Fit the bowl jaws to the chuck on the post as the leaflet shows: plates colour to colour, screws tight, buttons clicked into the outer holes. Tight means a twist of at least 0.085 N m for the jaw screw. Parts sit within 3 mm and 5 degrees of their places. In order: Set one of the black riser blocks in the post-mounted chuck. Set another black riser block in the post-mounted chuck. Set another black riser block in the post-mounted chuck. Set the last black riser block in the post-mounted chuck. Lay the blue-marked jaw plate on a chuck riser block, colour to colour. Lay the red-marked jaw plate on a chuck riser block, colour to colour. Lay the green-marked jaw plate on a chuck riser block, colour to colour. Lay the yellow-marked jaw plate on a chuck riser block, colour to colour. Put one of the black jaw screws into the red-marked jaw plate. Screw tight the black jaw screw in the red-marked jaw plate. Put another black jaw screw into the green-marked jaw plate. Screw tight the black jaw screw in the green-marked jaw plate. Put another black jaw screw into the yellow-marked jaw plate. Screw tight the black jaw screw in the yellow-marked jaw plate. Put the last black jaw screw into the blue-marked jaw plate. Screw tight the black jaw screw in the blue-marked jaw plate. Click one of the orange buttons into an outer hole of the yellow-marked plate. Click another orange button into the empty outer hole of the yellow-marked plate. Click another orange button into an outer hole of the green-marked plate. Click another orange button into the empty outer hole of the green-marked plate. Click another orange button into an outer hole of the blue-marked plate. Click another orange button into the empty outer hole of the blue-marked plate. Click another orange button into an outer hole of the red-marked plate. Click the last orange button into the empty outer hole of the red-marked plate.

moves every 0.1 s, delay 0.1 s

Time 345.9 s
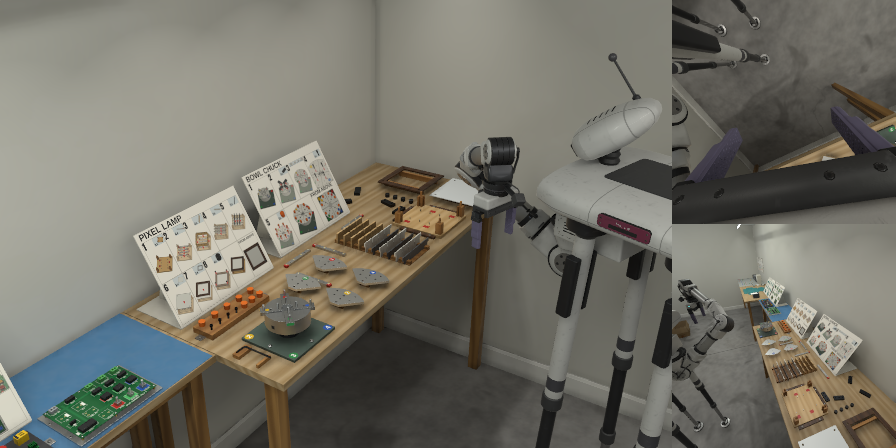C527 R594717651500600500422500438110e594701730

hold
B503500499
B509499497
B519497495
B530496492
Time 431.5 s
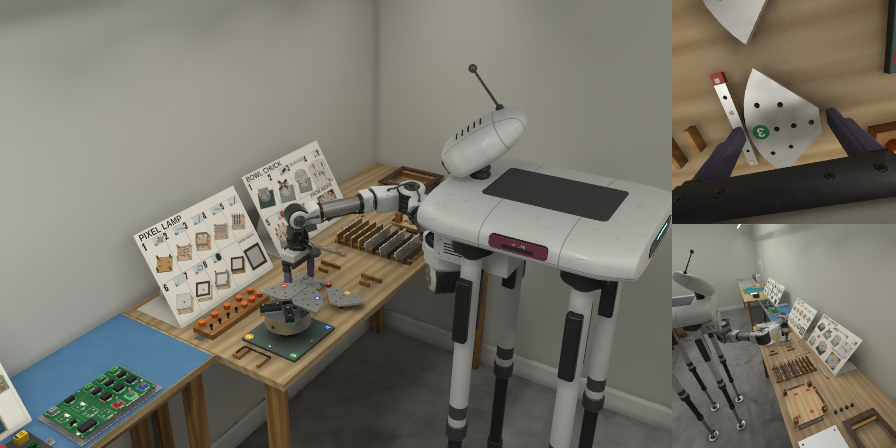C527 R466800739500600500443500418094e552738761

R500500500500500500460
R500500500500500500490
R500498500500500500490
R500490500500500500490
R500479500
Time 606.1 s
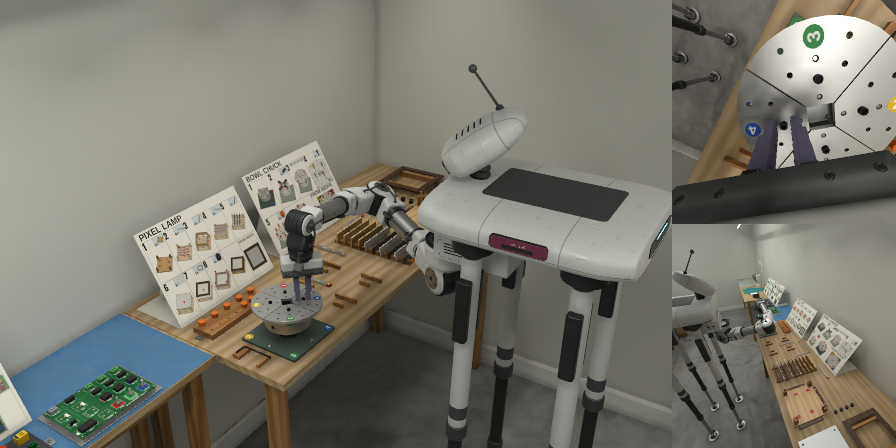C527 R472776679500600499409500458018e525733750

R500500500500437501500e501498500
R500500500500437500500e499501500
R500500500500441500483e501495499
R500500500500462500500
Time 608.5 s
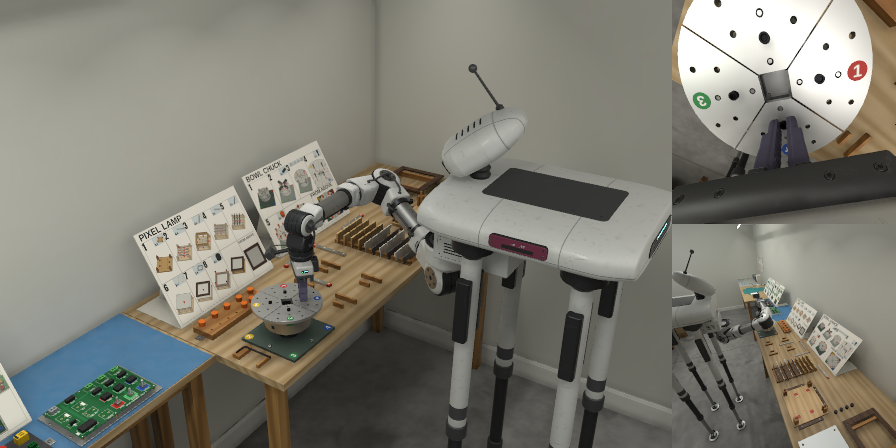C527 R472776679500600500500500600009e529723748

R500499499500563500500e500501500
R500500499500563500500e499503501
R500500499499563500500e501499500
R500500499499564500500e500500500
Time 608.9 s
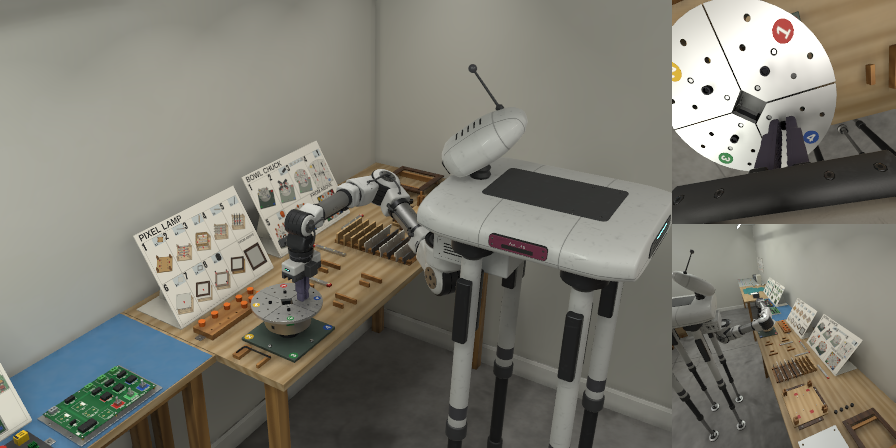C527 R472776679500600500578500563008e529723748

R500499499499564500500e502496499
R499499500500564500500
R499499500500560500510
R499499500500539500509
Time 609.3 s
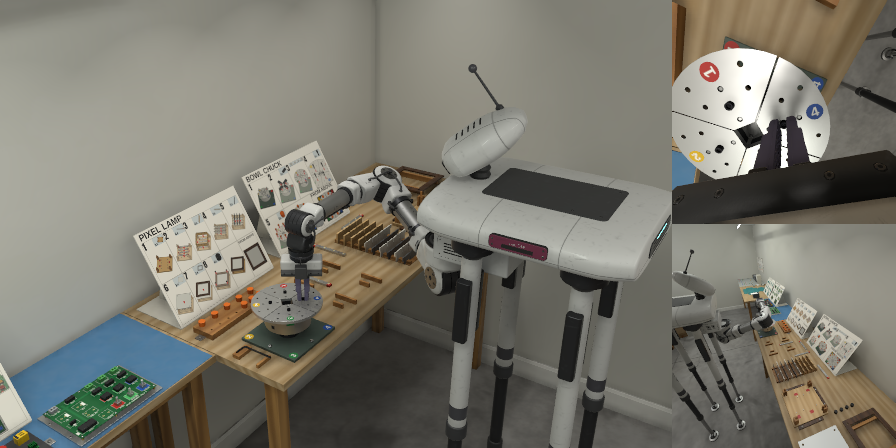C527 R472776679500600500598500479008e531717747

hold
hold
hold
R501500501500500500500
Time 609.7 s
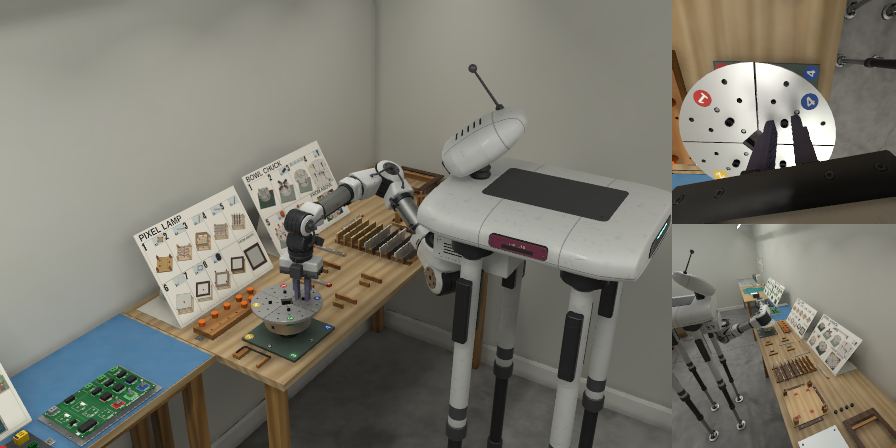C527 R472776678500600499594500467018e532715746

hold
hold
hold
R499490499e496508502
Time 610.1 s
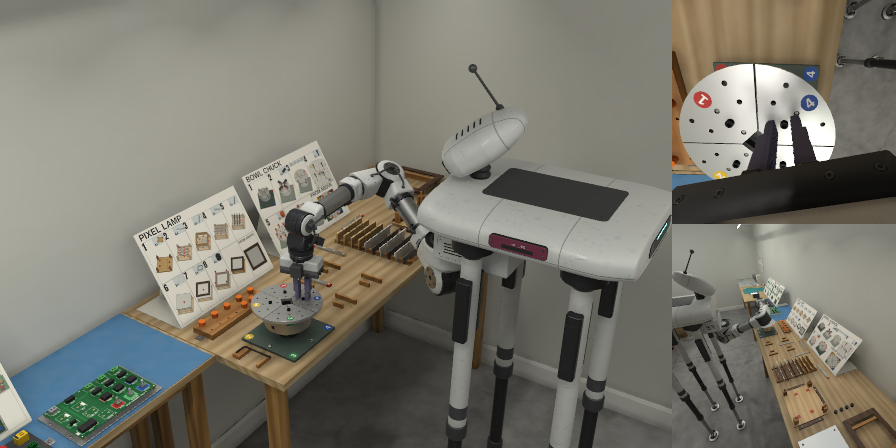C527 R472776679500600499594500466018e532716746

R498480500e494512503
R494477504e494508501
R487481509500500500503
R477489515500499500500
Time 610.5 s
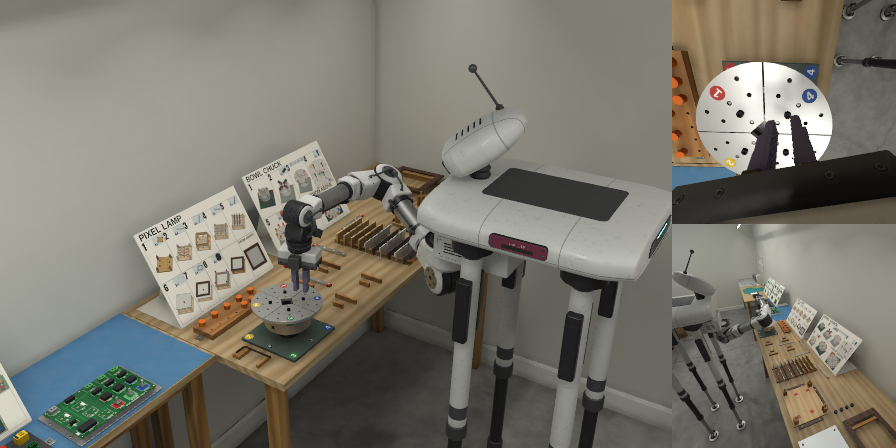C527 R471768680500600499594500467018e530719747

R467496520500498500506
R458500525501497499500
R453501529501497500500
R450501530501497500500e478511490
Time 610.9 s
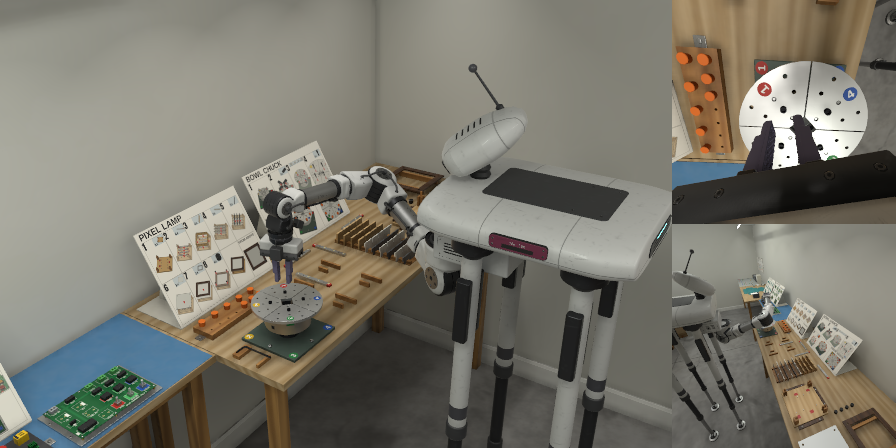C527 R453766690500600500595500470024e524720744

R450501530501497500505
R452503529501497500500
R456507527501497501500
R464515522
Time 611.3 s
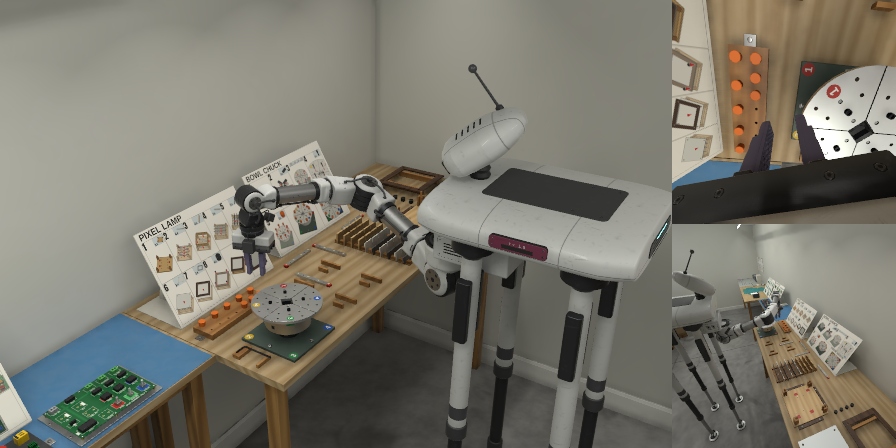C527 R434767702501600500597499474029e514724738

R473524516501498501500
R484533510
R492537505
R497532502
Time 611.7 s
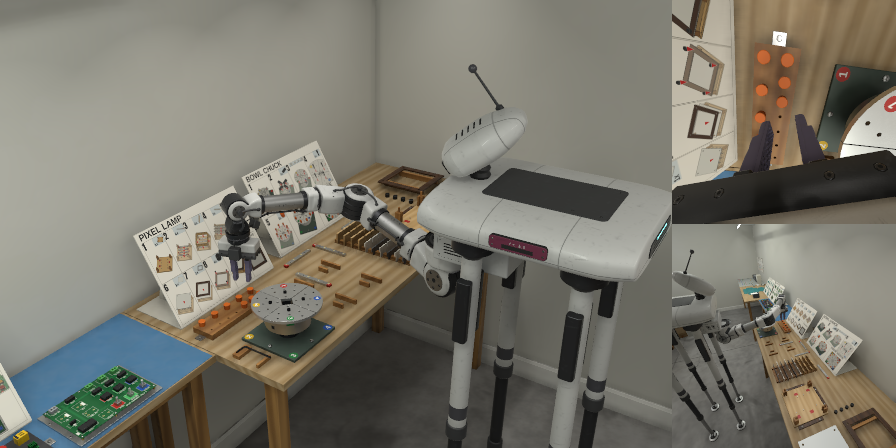C527 R426779706500600501597500476029e509731737

R499523501
R500512500
hold
hold
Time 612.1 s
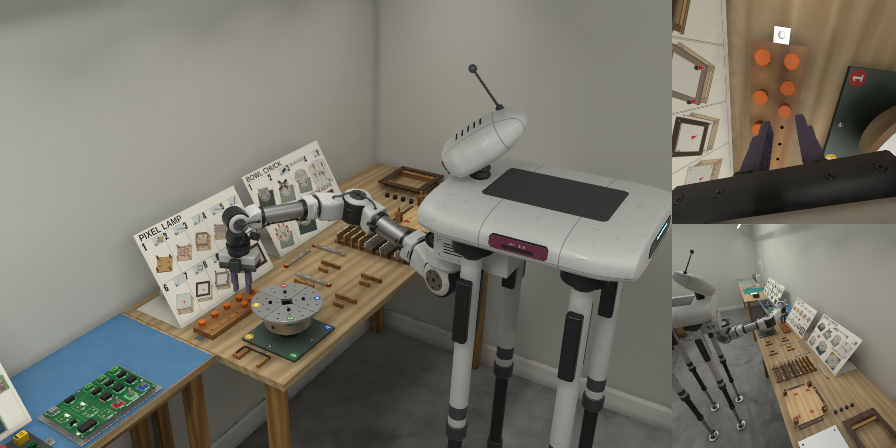C527 R425785707500600501597501476029e509734738

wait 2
R500509500
R500518499
R500524499
R500523500
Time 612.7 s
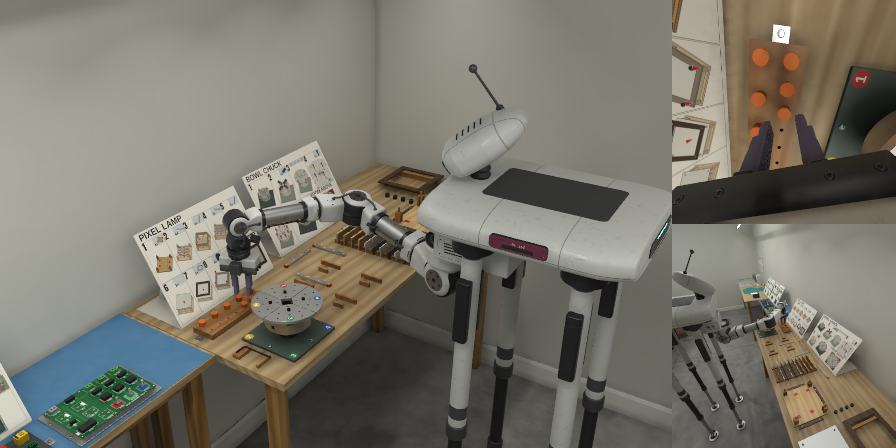C527 R425790706500600501597500476029e509737738

R501519500
R501514500
R500508500
hold
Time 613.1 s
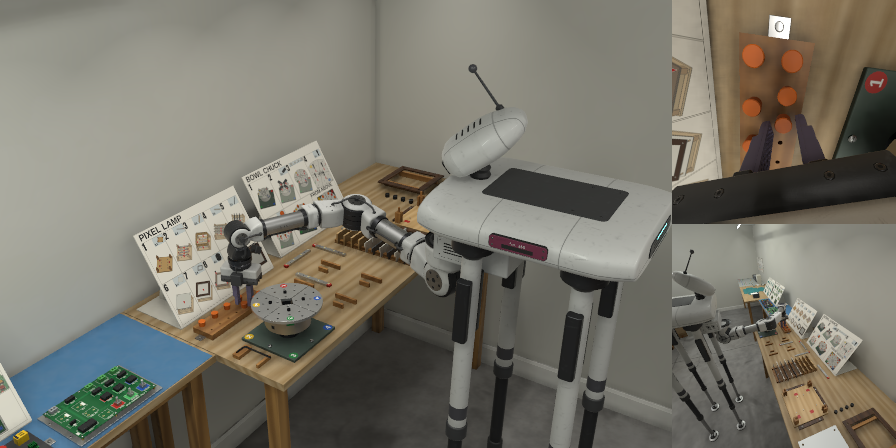C527 R426797706500600501597500476029e509739739

hold
R500499500500500500472
hold
R500500500
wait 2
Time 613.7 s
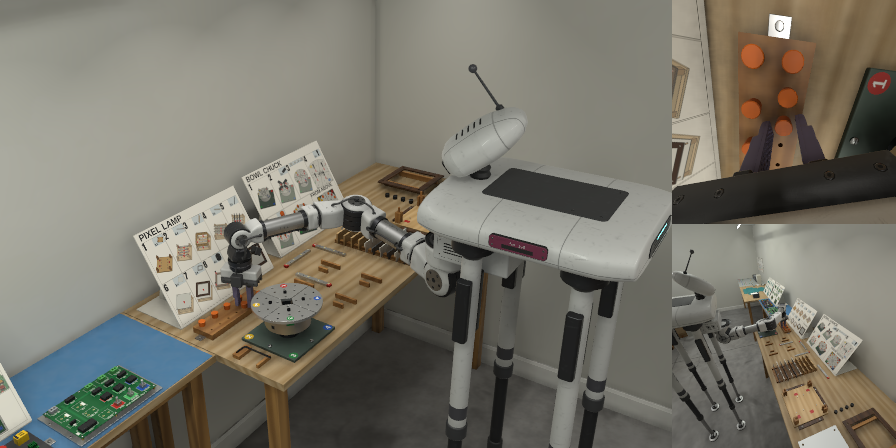C527 R426798706500600501597500476020e509739739

hold
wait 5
R499501499
hold
hold
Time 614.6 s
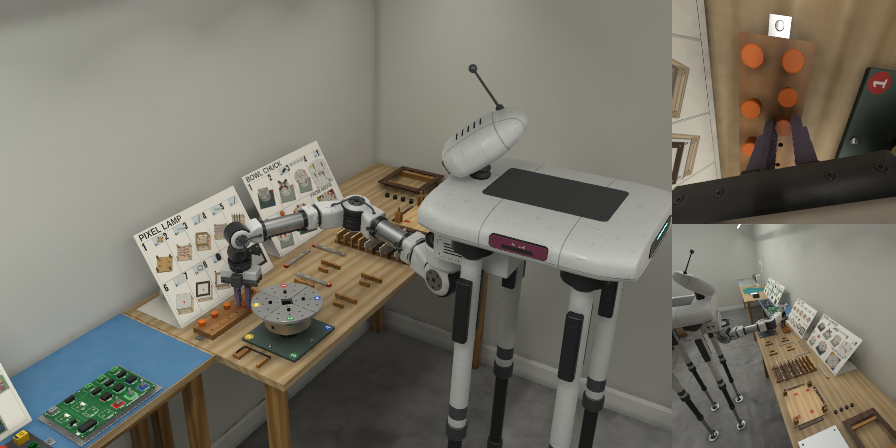C527 R425798706500600501597500476019e509739739

R500501500
R500499500
R500492500
R500481500
R500469500
R501462499
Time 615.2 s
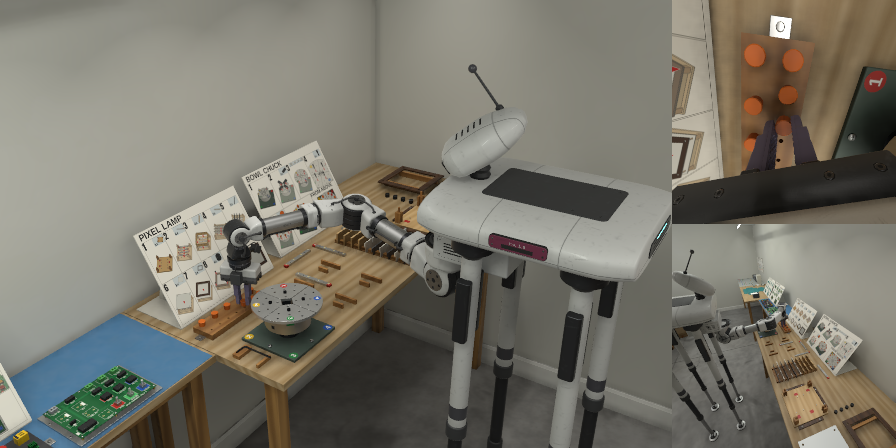C527 R425792706500600501597501476019e509736738

R501455497e500482494
R503451493
R506452488
R509458483
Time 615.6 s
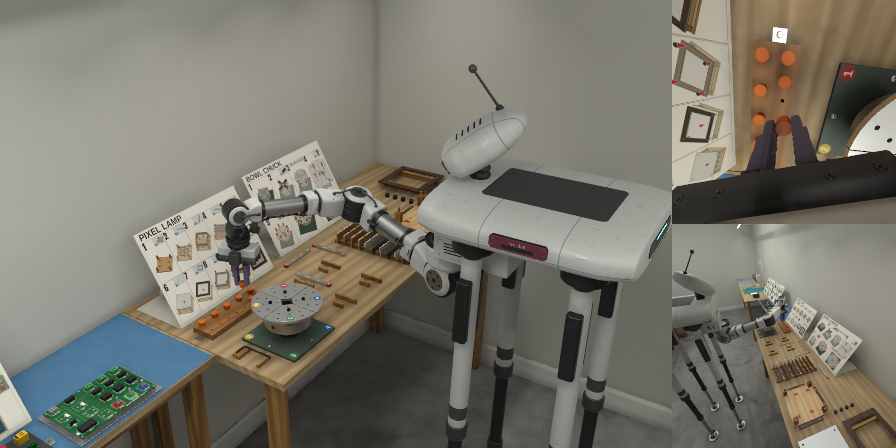C527 R426774704499600501597501476019e510727735

R513469478
R515480473
R517490468
R519497465499500500500
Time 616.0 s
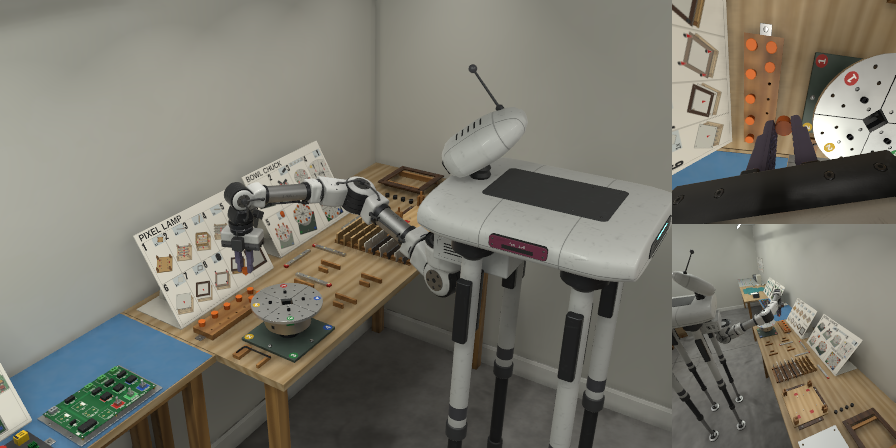C527 R432762695500600501597501476019e511721733

R518501468
R515504474
R509509483
R505515490
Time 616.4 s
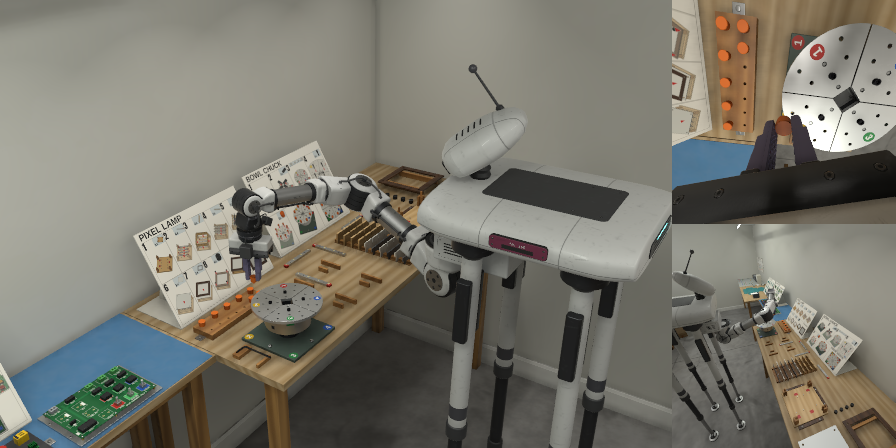C527 R439763682499600501597501476019e511720733

R502517496
R501515499
R500509500
hold
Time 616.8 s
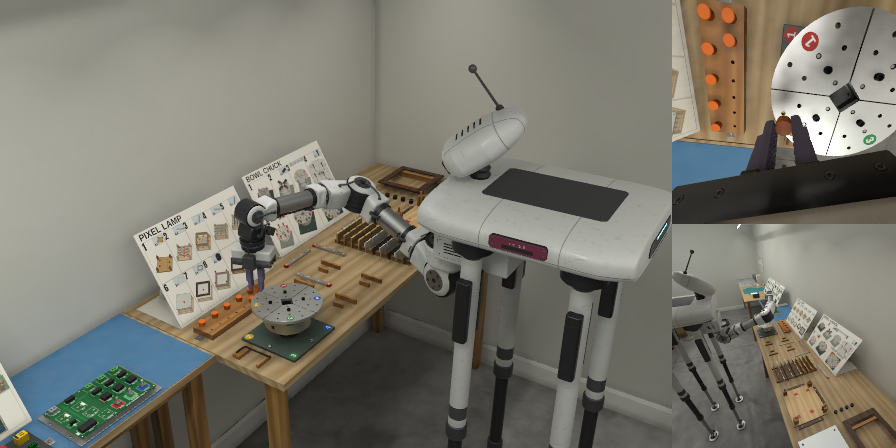C527 R440769681500600500597500476019e511723734

hold
hold
R500504501
R500509501
R500510501
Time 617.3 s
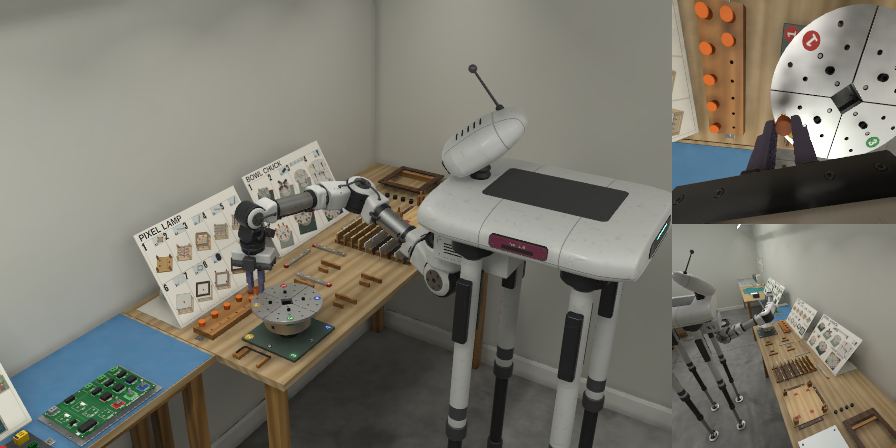C527 R440771681500600500597500476019e511723735

R500508500
R500508500
R500510500
R500513500
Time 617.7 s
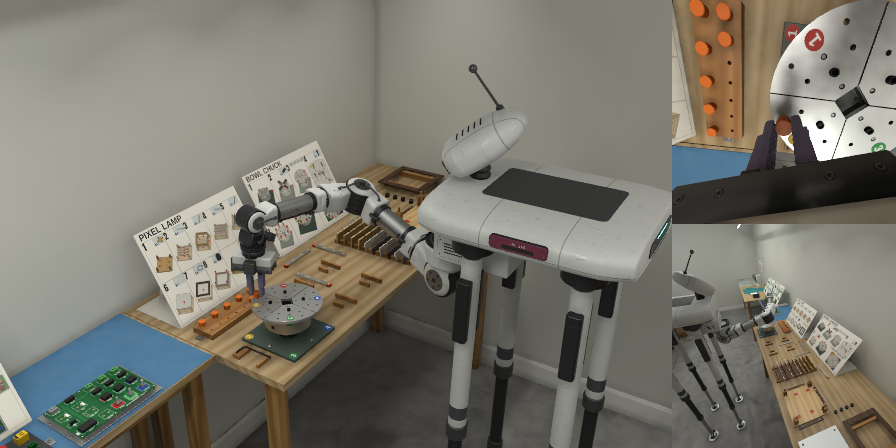C527 R440773681499600500597501476019e511724735

R500515500
R500514500
R500510500
R500505500
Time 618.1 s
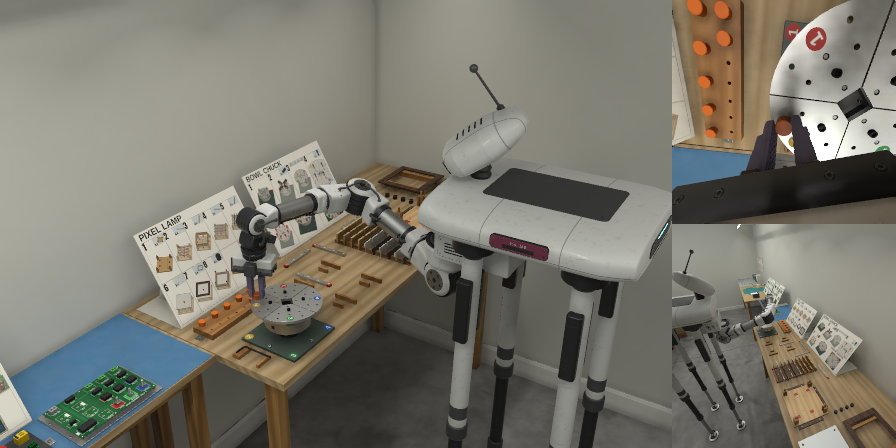C527 R440774681499600500597501476019e511725735

R500500500e499502500
R500499500e498503500
hold
hold
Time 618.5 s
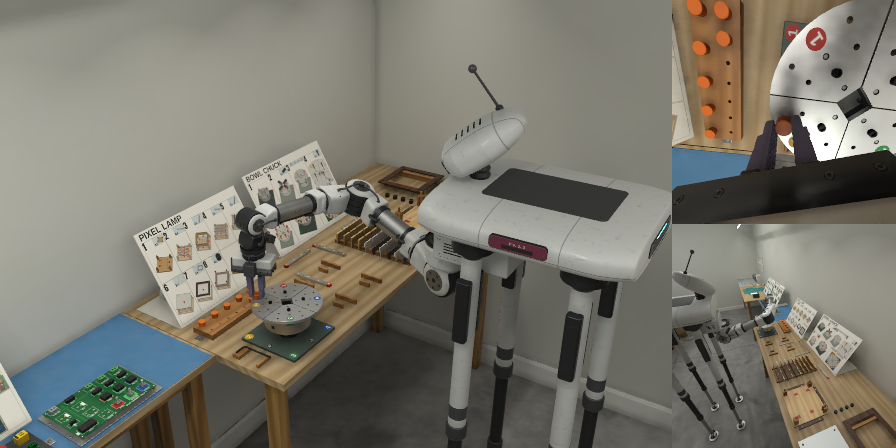C527 R440774681500600500597500476019e510726735

hold
R500499500500500500511
hold
hold
hold
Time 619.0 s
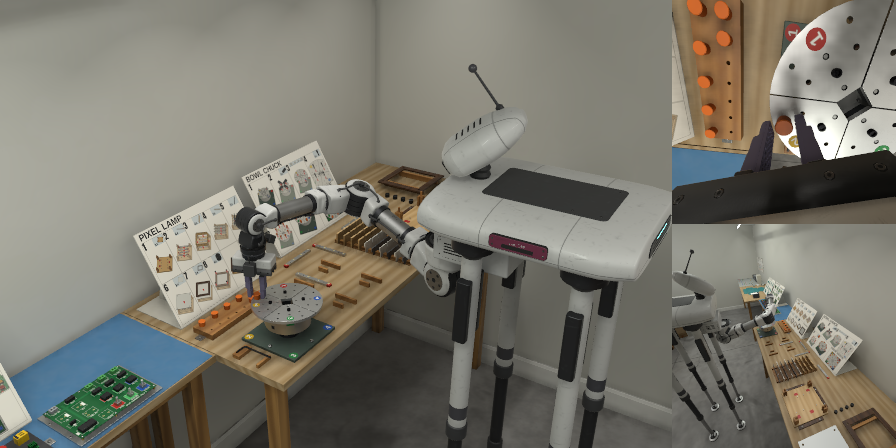C527 R440774681500600500597500476030e510726735

R500495500
R500486500
R497480501
R492480503500499500500
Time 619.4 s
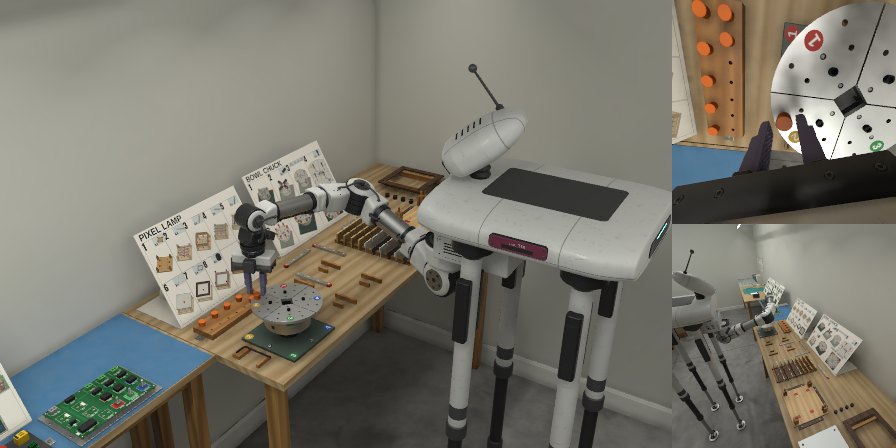C527 R439769681500600500597500476030e511723734

R483487506500497500500
R474494510500496499500
R464499514500496499500
R455501517500495500500
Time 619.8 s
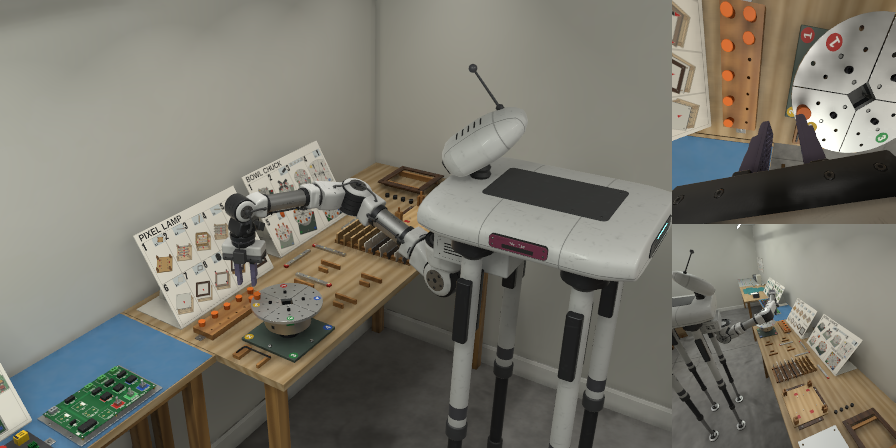C527 R429765685501600500598499480030e505723729

R453504518500494500500
R455507517500494501500
R462513514501495501500
R471522511501496501500
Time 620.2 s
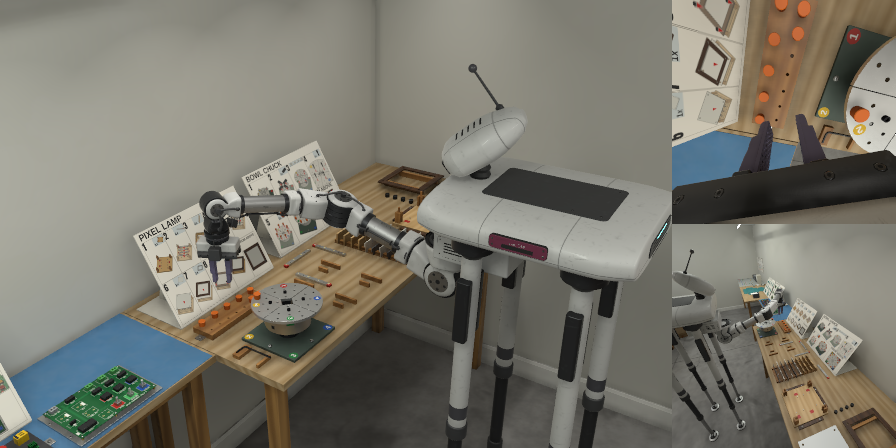C527 R411768692500600499599499488030e495728717

R481530507
R490536505
R496533502
R499526500500499500500
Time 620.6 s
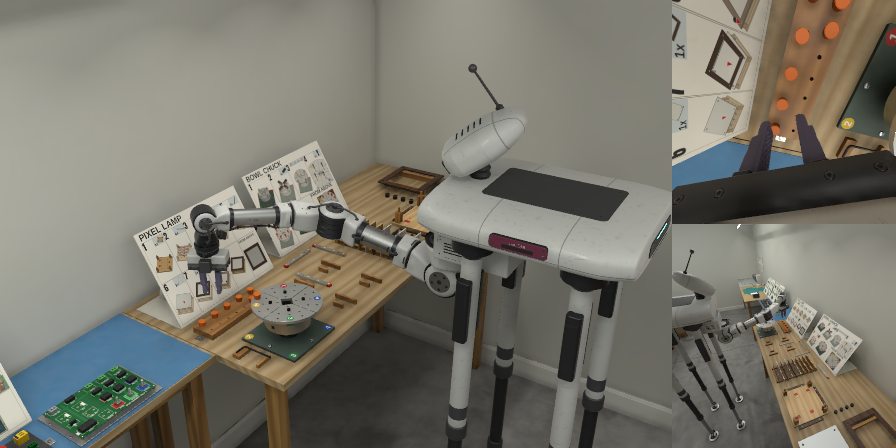C527 R406781694500600500600500490030e492735715

R500516500
R500507500500500500500
hold
hold
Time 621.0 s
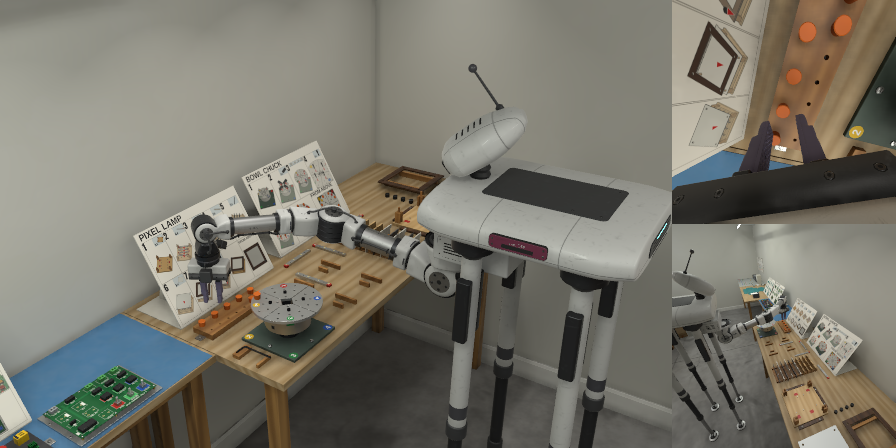C527 R406785694500600500600500491030e492737715

hold
R500509500
R500518500
R499524500
R499523500
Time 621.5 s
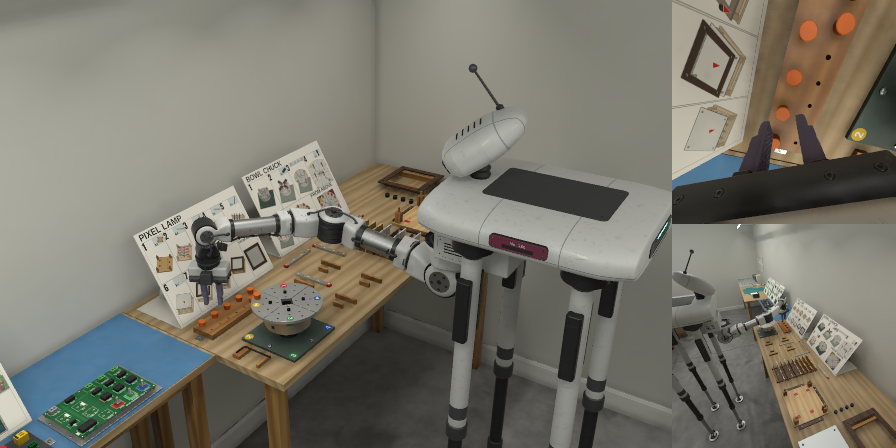C527 R405790694500600500600500491030e492739716

R500519499
R500514500
R500508500
hold
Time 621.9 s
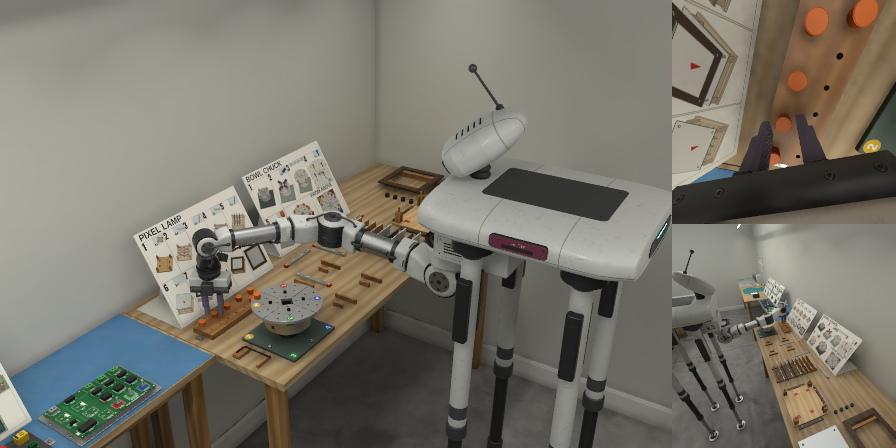C527 R405797694500600500600500491030e492742717

R500500500
R500500500500500500470
hold
hold
hold
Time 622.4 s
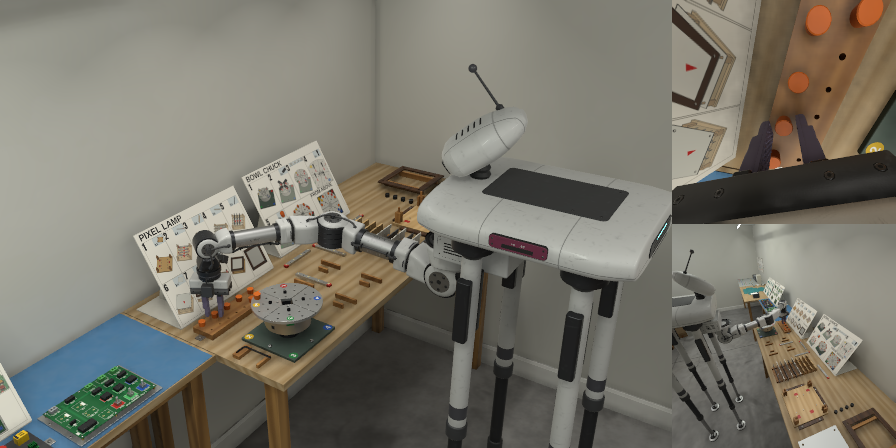C527 R405797694500600500600500491020e492742717

hold
hold
R500490500
R500480500
R500468500
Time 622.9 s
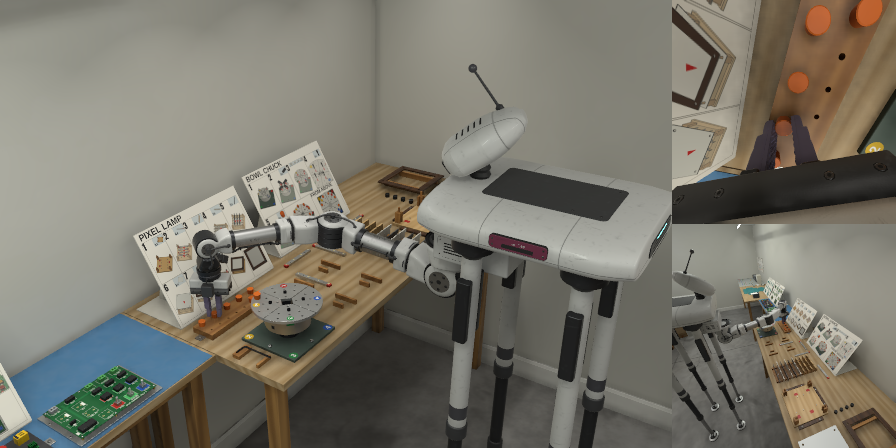C527 R405795694500600500600500491019e492741717

R501461499
R504454496
R509451493
R515454488
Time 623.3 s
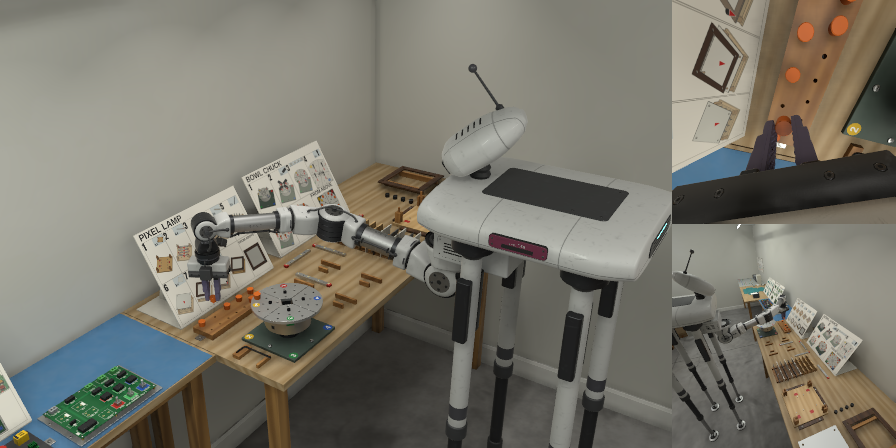C527 R406778693500600500600500491019e493732715

R521461483
R529471477
R535480473
R539489470499500500500e516492519
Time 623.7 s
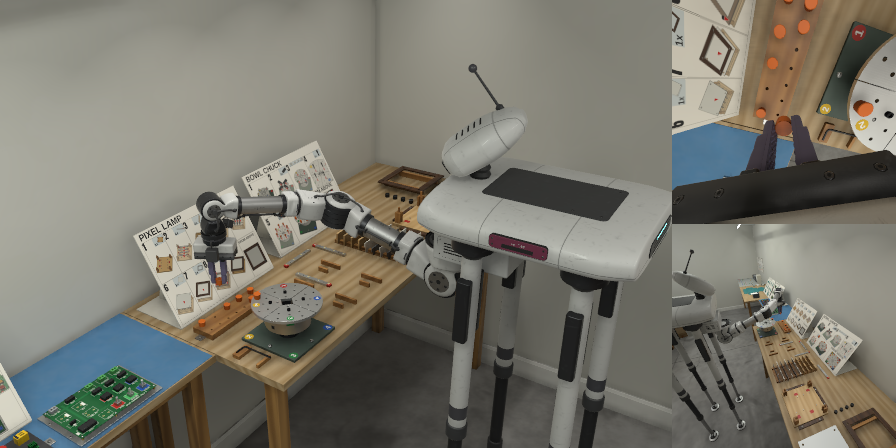C527 R417764685500600500600500491019e498723719

R540495468
R540499468
R538500470
R532502475500500500500
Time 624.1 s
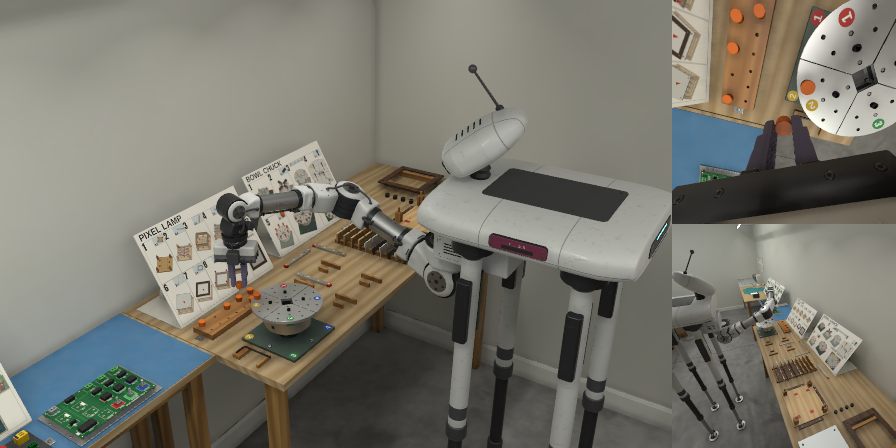C527 R431762674500600500600500491019e503721724

R524504480
R516510487
R509515492
R504517497
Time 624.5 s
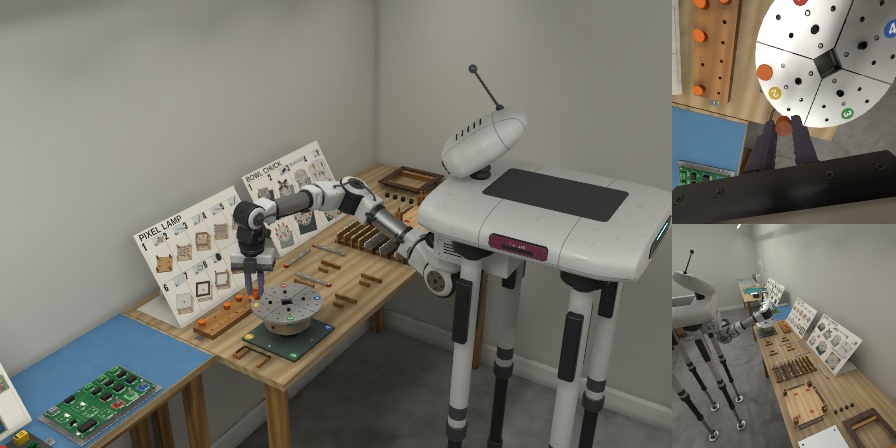C527 R442764665499600500600501491019e506721727

R501515499
R500509500
hold
R500500500
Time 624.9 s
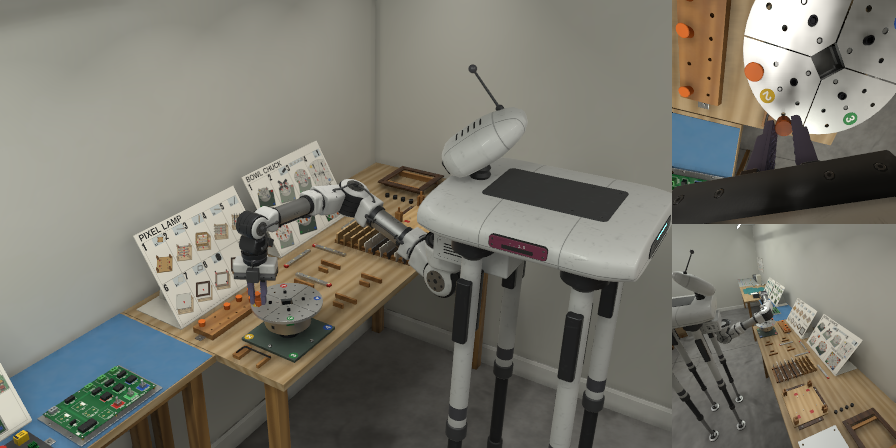C527 R443769665500600500600500491019e506722728

hold
R500501500
R499505500
R499510501
R500511501
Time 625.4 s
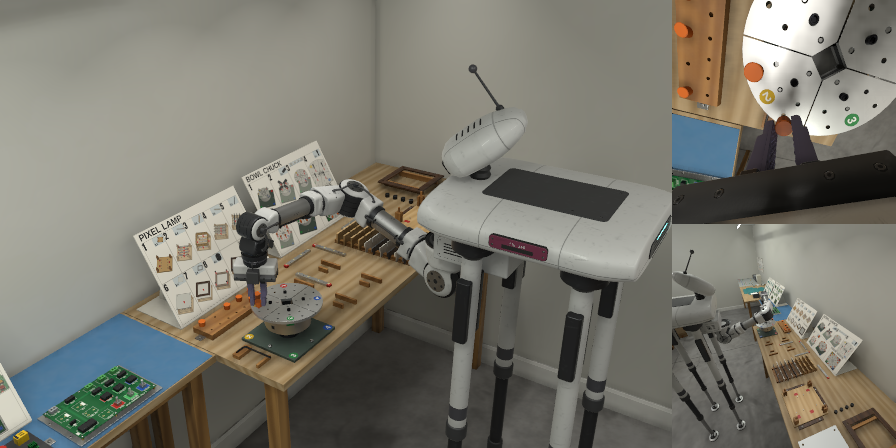C527 R443771665500600500600500491019e505723728

R500508500
R500508500
R499510500
R499513500
